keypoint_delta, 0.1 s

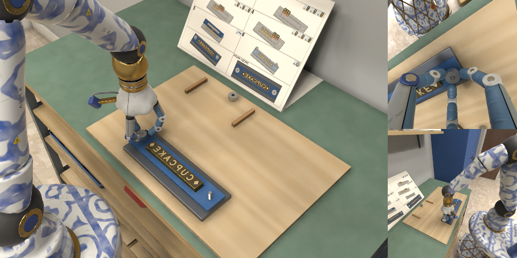R -141 717 681, 0 100 1, 32 0 95, 27, tips 0 -21 145, 18 11 146, -20 11 146. Base. Camera 778, -2 72 69, 100 2 0

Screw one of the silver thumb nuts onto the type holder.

R501500500521500503475500497t500501500i499499500m500500500 B500500500
